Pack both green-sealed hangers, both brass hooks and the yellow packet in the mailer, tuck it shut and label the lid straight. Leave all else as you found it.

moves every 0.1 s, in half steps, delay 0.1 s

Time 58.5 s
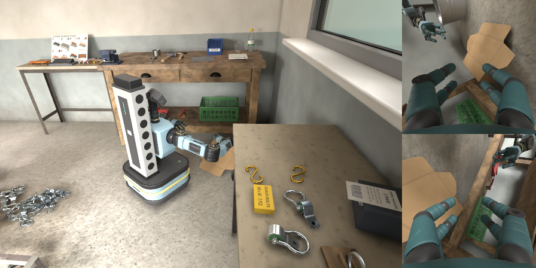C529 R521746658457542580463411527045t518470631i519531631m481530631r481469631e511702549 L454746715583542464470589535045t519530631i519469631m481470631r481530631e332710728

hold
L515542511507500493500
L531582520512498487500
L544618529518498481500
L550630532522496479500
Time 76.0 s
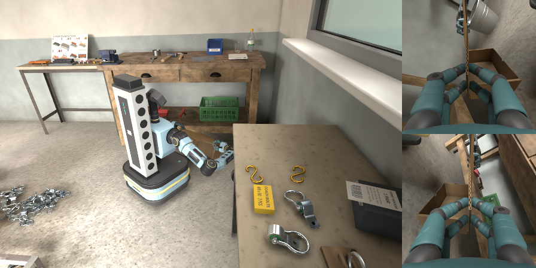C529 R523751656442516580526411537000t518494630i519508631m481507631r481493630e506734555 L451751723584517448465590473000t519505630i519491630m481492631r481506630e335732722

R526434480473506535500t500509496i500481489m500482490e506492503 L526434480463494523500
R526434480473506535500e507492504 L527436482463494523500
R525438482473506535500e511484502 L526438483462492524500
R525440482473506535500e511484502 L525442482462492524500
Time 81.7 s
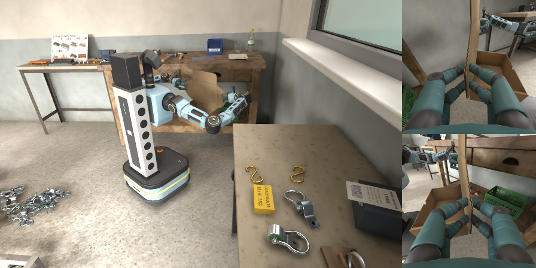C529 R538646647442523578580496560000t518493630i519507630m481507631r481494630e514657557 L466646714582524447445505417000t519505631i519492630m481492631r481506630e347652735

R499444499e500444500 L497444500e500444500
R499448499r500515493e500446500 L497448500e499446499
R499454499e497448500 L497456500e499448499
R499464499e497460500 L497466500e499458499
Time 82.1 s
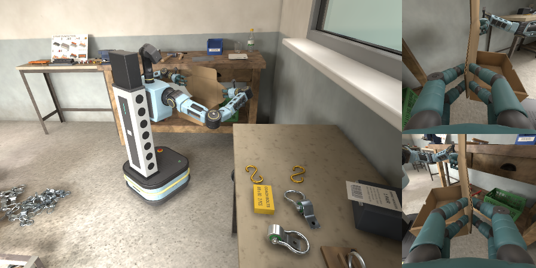C529 R538638647442523578580496560000t518493630i519507630m481507631r481493630e514648557 L466638714582524447445505417000t519505631i519492630m481492631r481506630e347643735

R499476499 L499476499e496472499
R499486499
hold
hold
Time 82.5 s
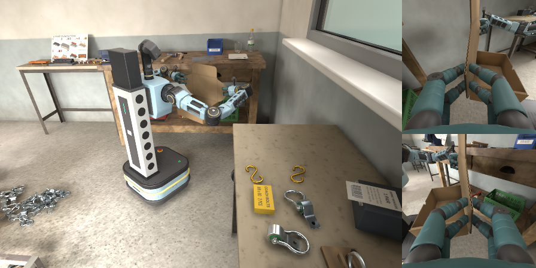C529 R538635647442523578580496560000t518493630i519507630m481507631r481493630e513643557 L466635714582524447445505417000t519505631i519492630m481492631r481506630e347638734

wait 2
R499494499 L497494500
R499488499e500490500 L497488500e500490500
R499478499e500480500 L497480500e500480500
R499468499e500468500 L497468500e500468500
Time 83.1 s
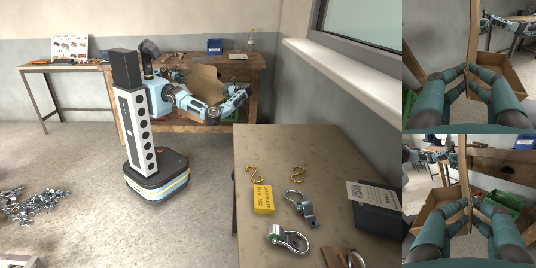C529 R538634647442523578580496560000t518493630i519507630m481507631r481493630e514643557 L466634714582524447445505417000t519505631i519492630m481492631r481506630e347638735

R499458499e500458500 L497458500e500458500
R499448499e500448500 L497448500e500450500
R499438499e501442501 L497438500e501442501
R499428499e501438501 L497430500e501440501
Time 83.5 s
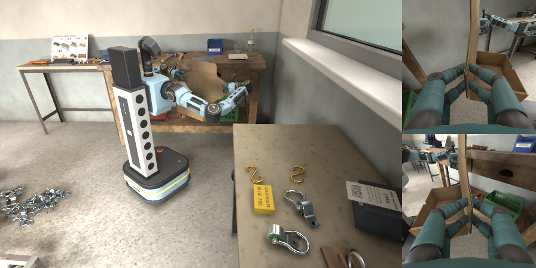C529 R538628647442523578580496560000t518493630i519507630m481507631r481493630e514637557 L466628714582524447445505417000t519505631i519492630m481492631r481506630e347632735

R499428499e501438501 L497430500i500521487r500485492e501438501
R499430499e501438501 L497432500e501438501
R499436499e500440500 L497436500e501440501
R499438499e500440500 L497438500e500442500
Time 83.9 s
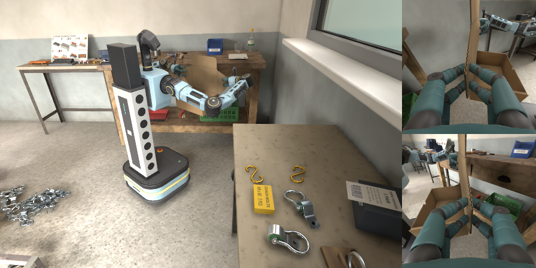C529 R538618647442523578580496560000t518493630i519507630m481507631r481493630e514627557 L466618714582524447445505417000t519505631i519492630m481492631r481506630e347623735

R499438499e500440500 L497438500e500440500
R497438497e500440500 L497438500e500440500
R497440497e500440500 L497440500e500440500
R497440497e500440500 L497440500e500440500
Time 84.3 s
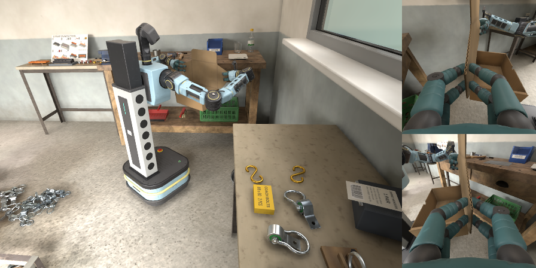C529 R538608647442523578580496560000t518493630i519507630m481507631r481493630e514618557 L466608714582524447445505417000t519505631i519492630m481492631r481506630e347613735

R499438499e501440501 L497438500e500440500
R499438499e501440501 L497440500e500440500
R499440499e501440501 L497442500e500440500
R499438499i500480488m500479487e500440500 L497440500e500440500
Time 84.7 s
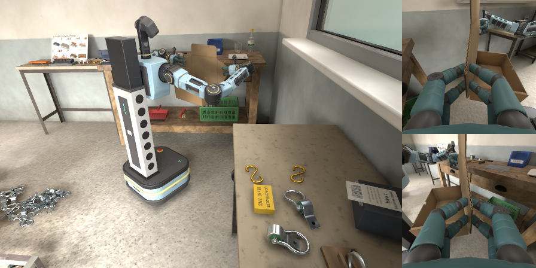C529 R538599647442523578580496560000t518493630i519507630m481507631r481493630e514609557 L466599714582524447445505417000t519505631i519492630m481492631r481506630e347604735

R499440499e500440500 L497440500e500440500
R499438499e500440500 L497438500e500440500
R499438499e500440500 L497438500e500440500
R499440499e500440500 L497440500e500440500
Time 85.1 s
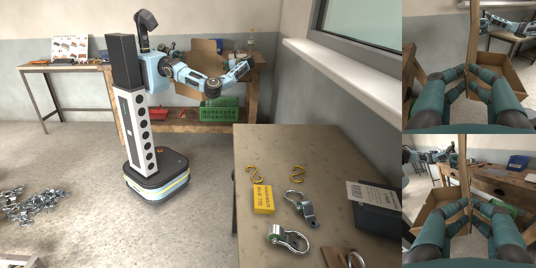C529 R538590647442523578580496560000t518493630i519507630m481507631r481493630e514599557 L466590714582524447445505417000t519505631i519492630m481492631r481506630e347595735

R497440497e500440500 L497440500e500440500
R497436497e500440500 L496436499e500440500
R497436497e501440501 L496436499e500440500
R499438499e501440501 L496438499e500440500
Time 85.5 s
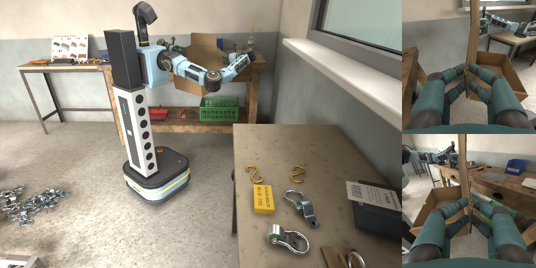C529 R538581647442523578580496560000t518493630i519507630m481507631r481493630e514590557 L466580714582524447445505417000t519505631i519492630m481492631r481506630e347585735

R499442499e501442501 L497442500e500442500
R499442499e500442500 L497444500m500521488r501485493e500442500
R499440499e500442500 L497442500e500442500
R496440499e500442500 L497440500e500442500
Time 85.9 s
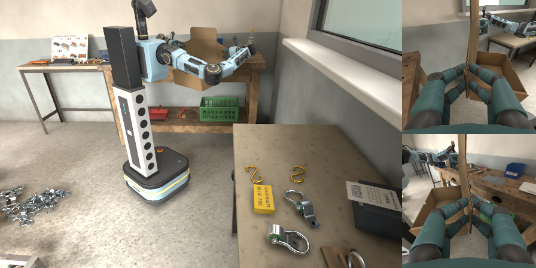C529 R538571647442523578580496560000t518493630i519507630m481507631r481493630e514581557 L466571714582524447445505417000t519505631i519492630m481492631r481506630e347576735

R496440499e500442500 L497440500e500442500
R497442497e500442500 L497442500e500442500
R499446499e500444500 L497448500e500444500
R499454499e499448501 L497454500e499448499
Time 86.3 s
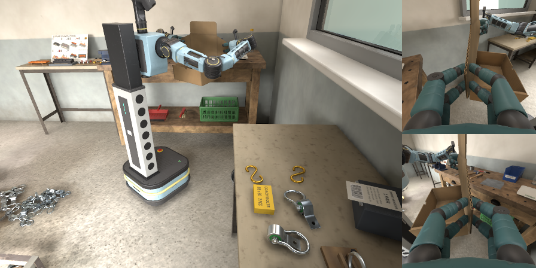C529 R538562647442523578580496560000t518493630i519507630m481507631r481493630e514572557 L466562714582524447445505417000t519505631i519492630m481492631r481506630e347567735

R499464499e499458501 L497464500e499458499
R497474497 L496474499e499472499
hold
hold
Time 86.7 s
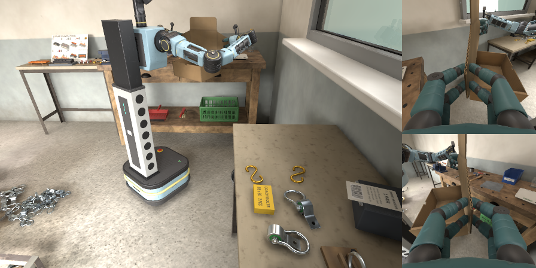C529 R538556647442523578580496560000t518493630i519507630m481507631r481493630e513565557 L466556714582524447445505417000t519505631i519492630m481492631r481506630e347560735

L497496500
hold
hold
B500499499
B499494494
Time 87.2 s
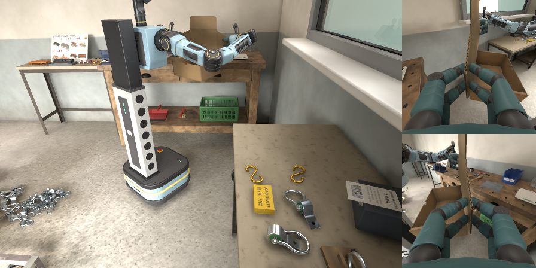C529 R538556647442523578580496560000t518493630i519507630m481507631r481493630e513564557 L466556714582524447445505417000t519505631i519492630m481492631r481506630e347559735

R499498499 B496486485
B494476476
B492467467
B489460458
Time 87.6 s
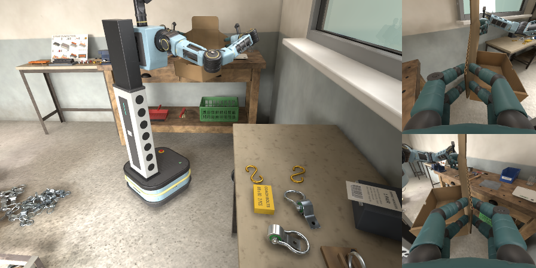C529 R542555638445524580582496557000t518493630i519507630m481507631r481493630e514564548 L472556708580524444442505419000t519505631i519492630m481492631r481506630e354559732

B487453450
B485447445
B483442440
B482439436
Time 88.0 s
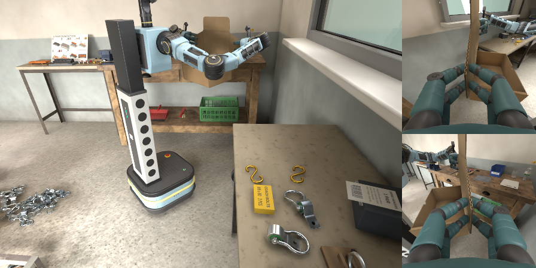C529 R554556600457524587589496545000t518493630i519507630m481507631r481493630e513564516 L495556679571524434431505428000t519505631i519492630m481492631r481506630e381559720

B481437433
B481435432
B481435432
B481437433
